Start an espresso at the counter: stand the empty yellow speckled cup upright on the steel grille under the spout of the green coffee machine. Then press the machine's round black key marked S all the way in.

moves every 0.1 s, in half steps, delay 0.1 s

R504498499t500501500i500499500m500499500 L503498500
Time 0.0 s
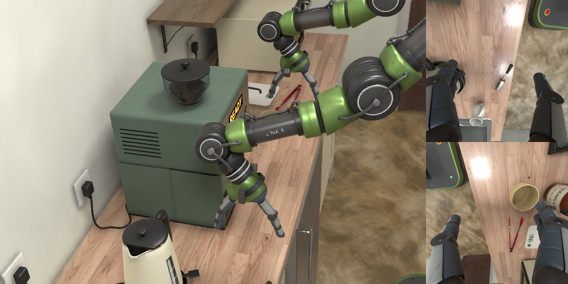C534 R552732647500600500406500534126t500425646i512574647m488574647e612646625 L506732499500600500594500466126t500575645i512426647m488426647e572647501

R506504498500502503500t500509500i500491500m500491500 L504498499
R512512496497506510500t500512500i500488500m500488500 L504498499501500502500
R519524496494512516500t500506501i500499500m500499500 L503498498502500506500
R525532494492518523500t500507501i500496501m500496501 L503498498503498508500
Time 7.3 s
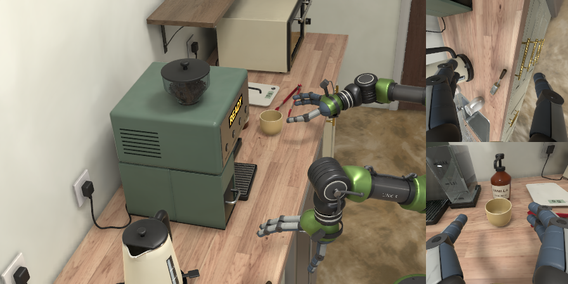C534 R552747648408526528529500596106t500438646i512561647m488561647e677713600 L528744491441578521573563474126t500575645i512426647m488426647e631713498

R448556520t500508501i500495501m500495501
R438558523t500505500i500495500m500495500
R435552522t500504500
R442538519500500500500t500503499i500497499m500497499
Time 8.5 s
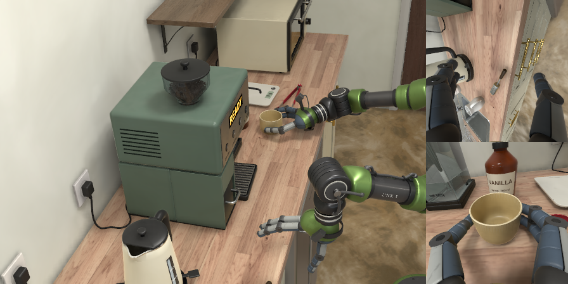C534 R534761654408526528529500596070t500456646i512543647m488544647e657711613 L529744491441578521573563474126t500575645i512426647m488426647e631713498

Rt500517498i500487499m500485499
R502490499t500515498i500488499m500486499
R501478494t500513499i500489499m500487499
R496464478500498500500m500488499
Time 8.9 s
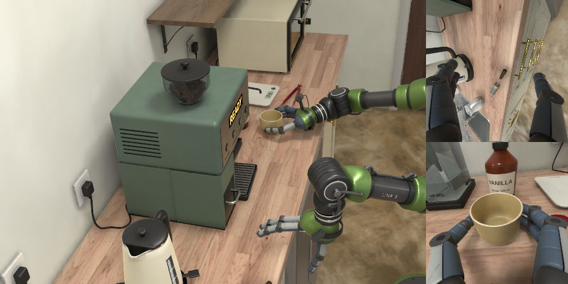C534 R534761654408526528529500596068t500458645i512542647m488543647e657711613 L528744491441578521573563474126t500575645i512426647m488426647e631713498

R491458453t500512499i500490499m500489499
R483460421501496502500
R474466395500496503500t500511499i500491499 L502500499
R469476382500494503500
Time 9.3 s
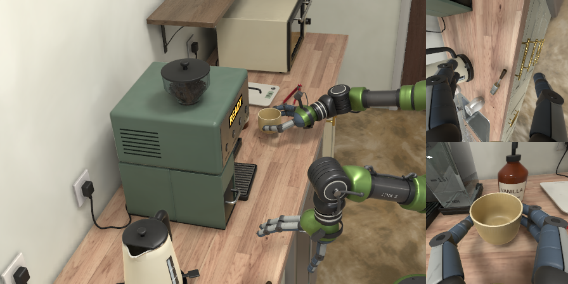C534 R531754645407526527528500596068t500458645i512542647m488543647e660712610 L528744491441578521573563474126t500575645i512426647m488426647e631713498

R467484379
R469492389500496500500
R474496405500496500500
R481498430
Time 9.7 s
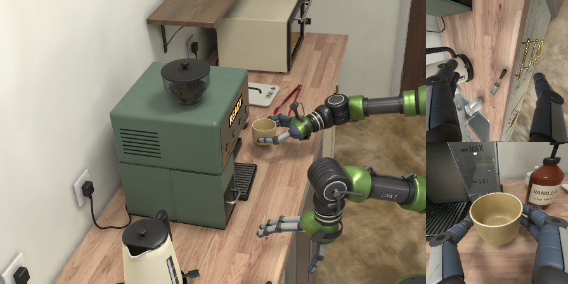C534 R525752625407526525526500597068t500457645i512542646m488543647e662712606 L528745491441578521573563474126t500575645i512426647m488426647e631713498

R488498452
R495498472500498500500
R498498487
hold
